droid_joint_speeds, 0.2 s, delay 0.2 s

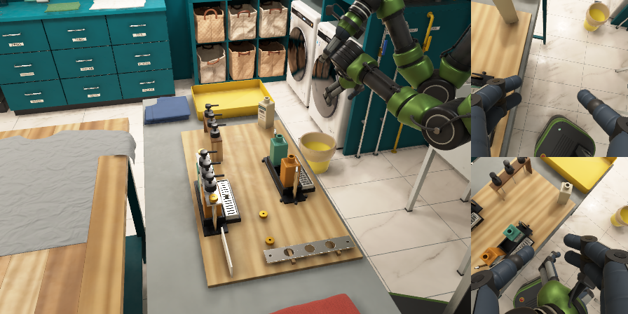R joints 16 11 136 36 -113 107, 513 -299 408, 43 -25 -87, -35 -93 10, 36, tips 0 -27 146, 12 25 146, -12 25 146. L joints -48 31 73 45 -85 70, 449 -332 246, 24 -44 -87, -87 -49 0, 68, tips 0 43 146, 12 -41 147, -12 -42 147. Torso joints 838. Base. Camera 557 863 835, 17 -79 -59, -98 -20 -1

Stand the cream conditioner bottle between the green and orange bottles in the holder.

[-0.02, 0.00, 0.00, -0.02, 0.00, 0.01, 0.71, 0.000, 0.000, 0.000, 0.000, 0.000, 0.000, 0.000, 0.000, 0.000, 0.01, -0.01, 0.02, 0.01, -0.01, 0.00, 0.46, 0.000, 0.000, 0.000, 0.000, 0.000, 0.000, 0.000, 0.000, 0.000, 0.000, 0.051, -0.197, 0.22]
